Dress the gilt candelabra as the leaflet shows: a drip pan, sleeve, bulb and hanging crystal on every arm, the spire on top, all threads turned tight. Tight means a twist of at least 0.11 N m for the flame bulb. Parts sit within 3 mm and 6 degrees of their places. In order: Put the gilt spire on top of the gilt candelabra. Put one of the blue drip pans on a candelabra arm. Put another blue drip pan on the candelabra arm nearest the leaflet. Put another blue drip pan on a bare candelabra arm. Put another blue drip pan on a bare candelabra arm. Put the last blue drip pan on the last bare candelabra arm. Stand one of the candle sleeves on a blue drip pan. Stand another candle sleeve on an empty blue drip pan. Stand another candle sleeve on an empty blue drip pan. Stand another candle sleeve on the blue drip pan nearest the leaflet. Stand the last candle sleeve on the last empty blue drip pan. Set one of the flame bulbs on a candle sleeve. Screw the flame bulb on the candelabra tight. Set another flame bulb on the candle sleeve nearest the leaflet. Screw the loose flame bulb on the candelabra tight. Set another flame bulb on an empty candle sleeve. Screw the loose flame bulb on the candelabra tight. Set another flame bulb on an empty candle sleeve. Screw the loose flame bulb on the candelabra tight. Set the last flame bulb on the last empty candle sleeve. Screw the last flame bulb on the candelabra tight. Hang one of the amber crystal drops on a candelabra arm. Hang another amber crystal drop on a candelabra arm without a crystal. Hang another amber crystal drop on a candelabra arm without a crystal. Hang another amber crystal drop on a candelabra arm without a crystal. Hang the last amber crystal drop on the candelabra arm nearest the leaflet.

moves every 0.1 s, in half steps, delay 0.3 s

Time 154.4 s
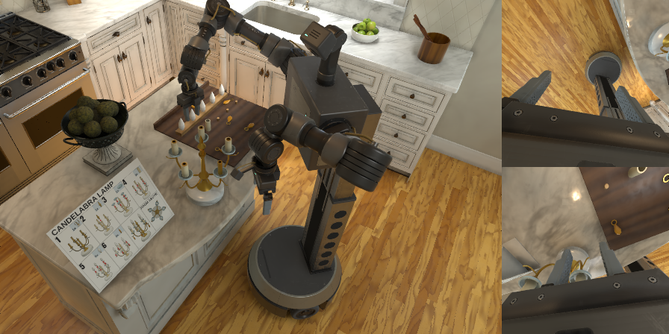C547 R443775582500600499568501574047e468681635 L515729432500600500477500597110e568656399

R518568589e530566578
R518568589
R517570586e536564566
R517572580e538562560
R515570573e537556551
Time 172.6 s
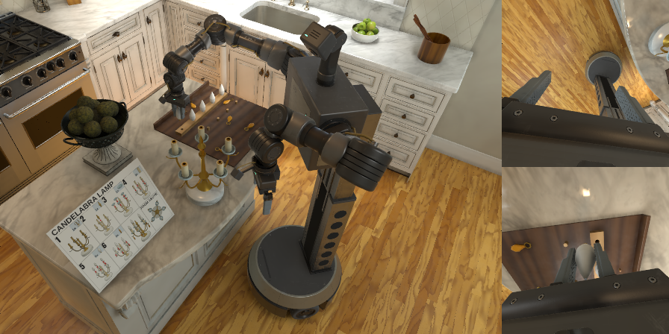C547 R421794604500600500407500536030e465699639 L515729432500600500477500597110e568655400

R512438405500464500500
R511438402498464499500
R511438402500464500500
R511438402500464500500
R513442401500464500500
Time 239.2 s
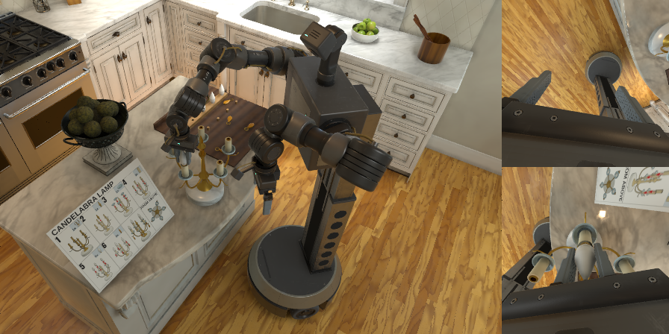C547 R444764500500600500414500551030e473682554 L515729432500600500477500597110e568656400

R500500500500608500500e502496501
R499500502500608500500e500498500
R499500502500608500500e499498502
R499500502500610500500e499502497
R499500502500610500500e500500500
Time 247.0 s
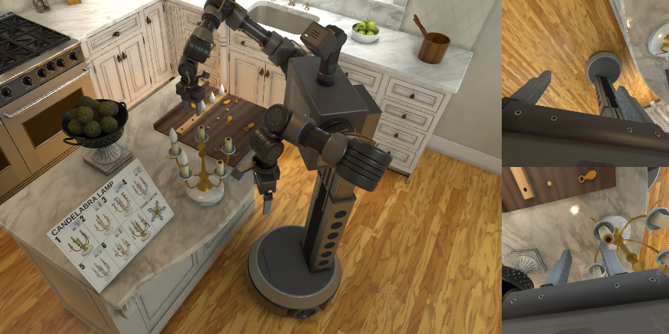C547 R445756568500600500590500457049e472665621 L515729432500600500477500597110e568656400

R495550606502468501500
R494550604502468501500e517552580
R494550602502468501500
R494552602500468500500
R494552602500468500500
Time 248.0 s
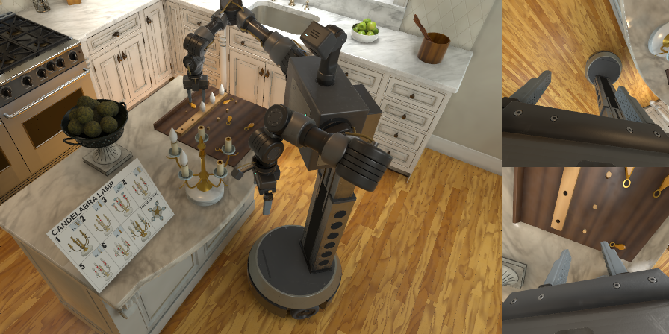C547 R442785625500600500599500517052e482690662 L515729432500600500477500597110e568656399

R499558595502470501500e531552538
R500558591501470503500e531550534
R503554584499472502500e530540529
R504546569500478500500e521530520
R502538554502482501500e511526510
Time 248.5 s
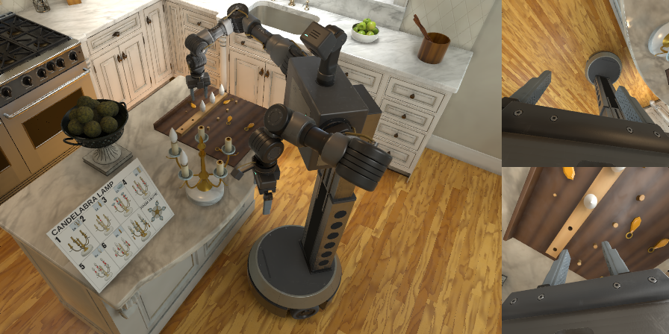C547 R442799648500600500591500541055e491705673 L515729432500600500477500597110e568656400

R501524534502488501500e509520510
R502514520
R502506507499498502500
hold
R500500500
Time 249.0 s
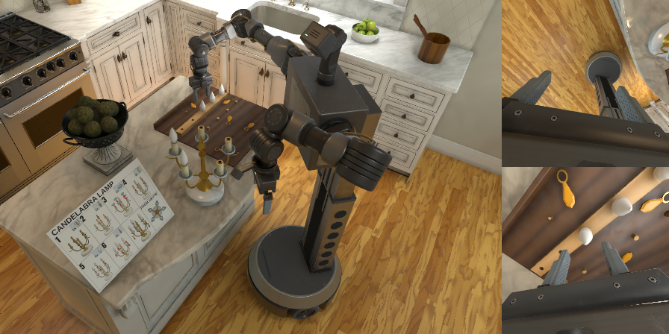C547 R442808661500600500585500553055e494711677 L515729432500600500477500597110e568656400

hold
hold
hold
hold
R501498498
hold
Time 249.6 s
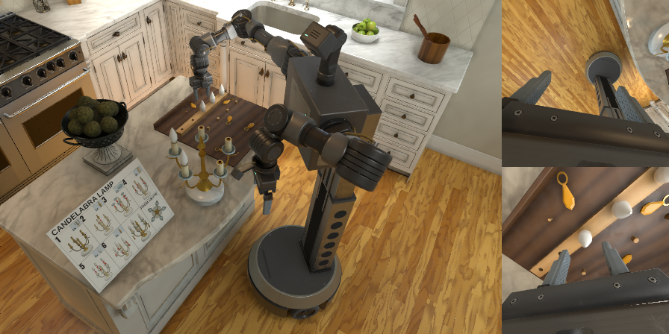C547 R442808661500600500584500554055e495711677 L515729432500600500477500597110e568656400

hold
hold
R498508499
R498516499
R500530500
R500542500501500498494
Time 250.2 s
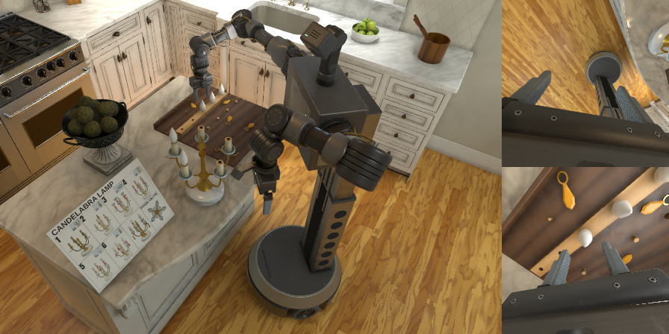C547 R442809661500600500584501554055e494711677 L515729432500600500477500597110e568656400

R500554500
R498556499500500500490
R500552500
R500542500
R500528500
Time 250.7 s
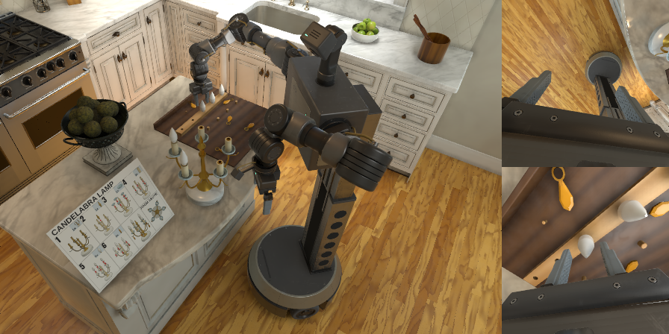C547 R442821661501600500584499554043e491716674 L515729432500600500477500597110e568656400

R500516500
hold
R500502500501500503497
hold
R502500501500500500500
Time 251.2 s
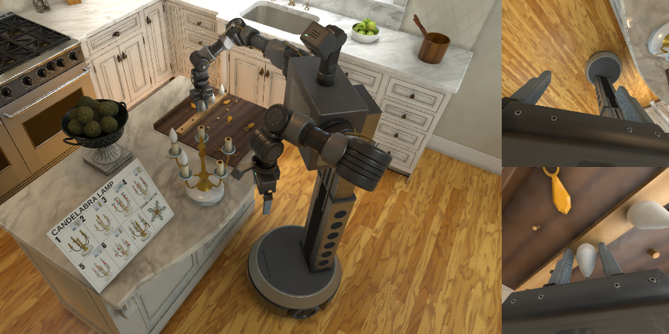C547 R442827661500600500584500554043e489720672 L515729432500600500477500597110e568656400

R502500501500500500485
R500500500
hold
hold
hold
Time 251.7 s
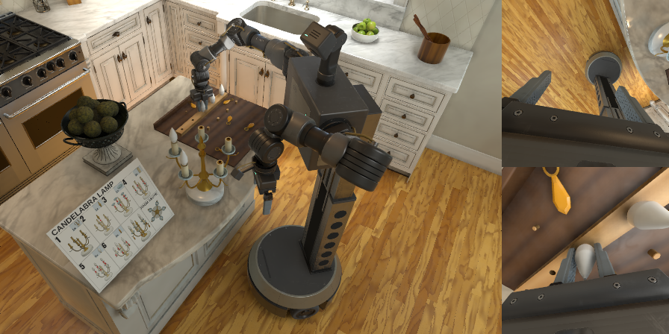C547 R442827661500600500584500554030e489720673 L515729432500600500477500597110e568656400

R500490500
R500478500
R500460500500496500500
R501442496500492500500
R503424484501482498500
R504416470501470498500
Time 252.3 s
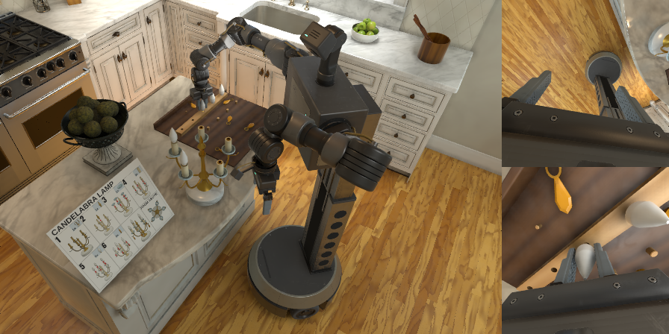C547 R442823661499600500584500555030e491718674 L515729432500600500477500597110e568656400

R504416451499464497500
R508422435498462499500
R509430420500462500500
R509434412501460498500
R509438406501460498500e468460470
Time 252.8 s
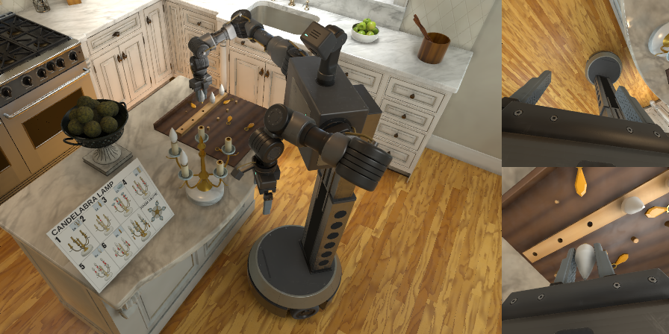C547 R443802651499600500567501574030e494709676 L515729432500600500477500597110e568656400

R511442400500460500500e464450462
R513446401501460498500e462448457
R513446396499460497500e459446448
R511450396498460499500e460440439
R512450394498460499500e461442436
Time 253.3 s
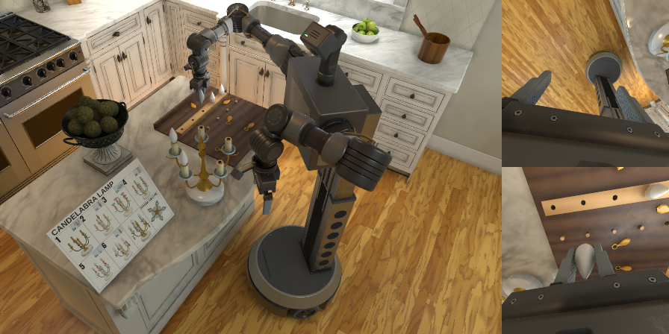C547 R446786627499600501536500593030e486699668 L515729432500600500477500597110e568655400

R513450396500462500500e462450432
R513452396500462500500e464456428
R513452395498460499500e466456420
R512452394499460497500e471454420
R511450396498462499500e481440409
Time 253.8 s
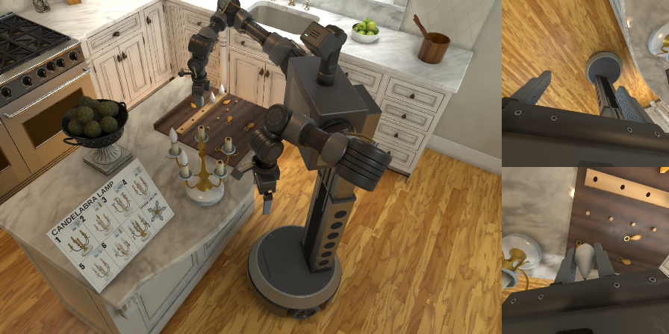C547 R449772599499600500501500600030e476685651 L515729432500600500477500597110e568656400

R513452396500462500500e487440409
R513450396500462500500e491450410
R512452398498464499500e494460415
R510458410498470499500
R510468427500474500500
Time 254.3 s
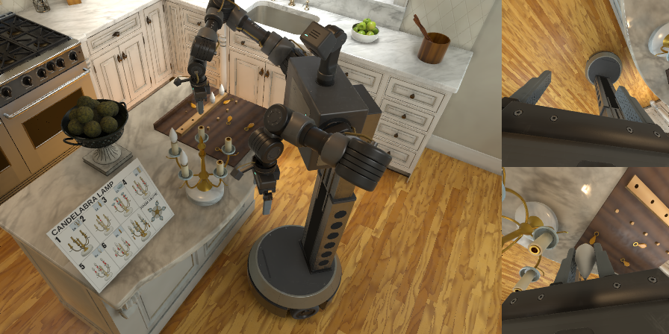C547 R452759571499600500465500594030e470670627 L515729432500600500477500597110e568656400

R508478448500480500500
R502486469498488499500
R500492487
R501498498
hold
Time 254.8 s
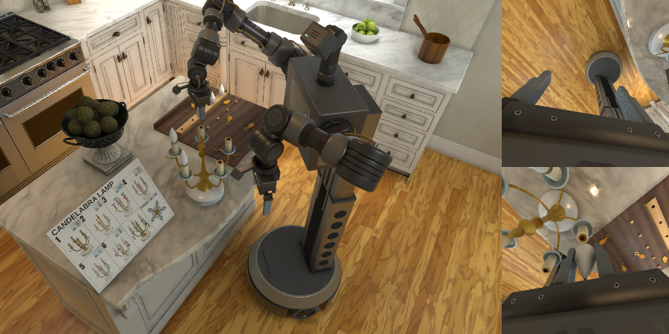C547 R454752554500600500446500584030e470665612 L515729432500600500477500597110e568656400

hold
hold
R501504498
R500510500
R500518500
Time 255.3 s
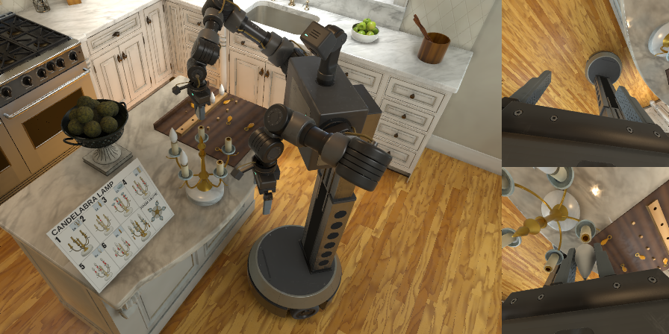C547 R454752554500600499446501584030e470665612 L515729432500600500477500597110e568656400

R500524500
R500530500
R500530500
R500524500
R502518501
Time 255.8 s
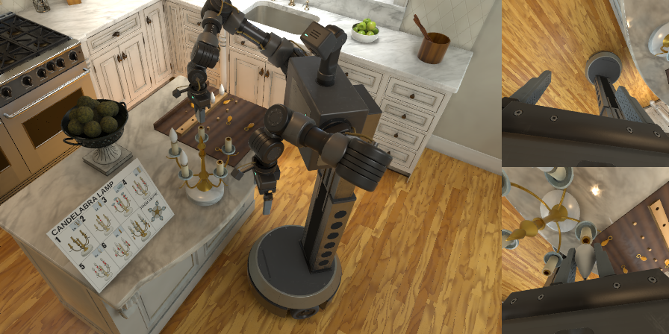C547 R454758553500600499446501584030e468668611 L515729432500600500477500597110e568656400

R502510501
R499504502
R499502502
hold
hold
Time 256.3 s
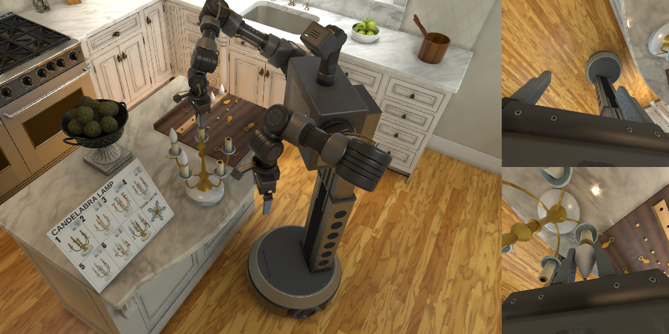C547 R454761553500600499446501584030e467670611 L515729432500600500477500597110e568656400

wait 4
R502500501
hold
hold
R500502500
R500506500500504500500
R500504500500526500500
R500504500500554500500e499502497
R500504500500582500500
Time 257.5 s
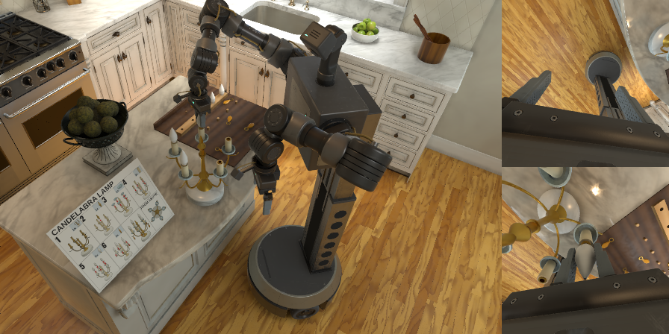C547 R454761554500600499447501585030e466671611 L515729432500600500477500597110e568656400

R500504500500602500500
R500504500500610500500
R501504498500612500500e494510498
R501504498500612500500e503492492
R501504498500612500500
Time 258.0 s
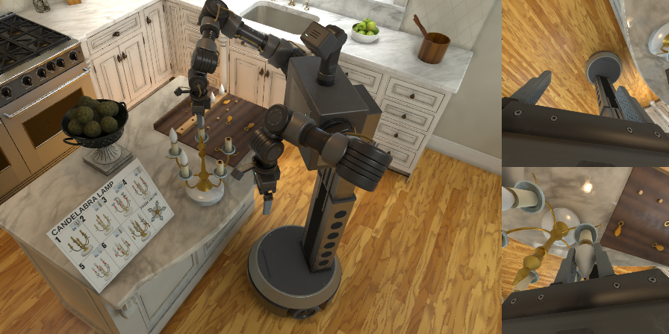C547 R454762554499600500519501598030e465673612 L515729432500600500477500597110e568656400

R501504498500612500500e499502497
R501504498500612500500
R501504498500612500500e501498496
R501504498498612499500e504492495
R501504498500612500500
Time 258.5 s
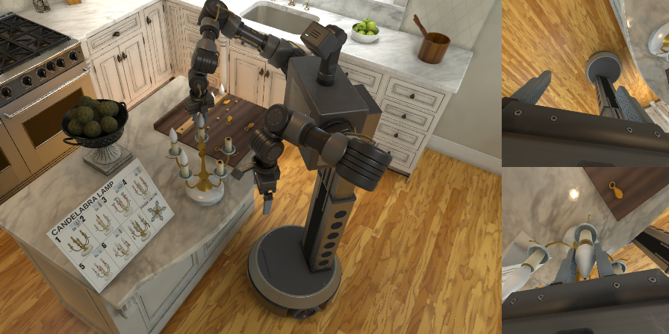C547 R454762554499600501593501536030e465673611 L515729432500600500477500597110e568656399

R499504497500614500500
R499504497498612499500e494514504
R499504497500608500500
R499504497500596500500e503494497
R499504497499574502500
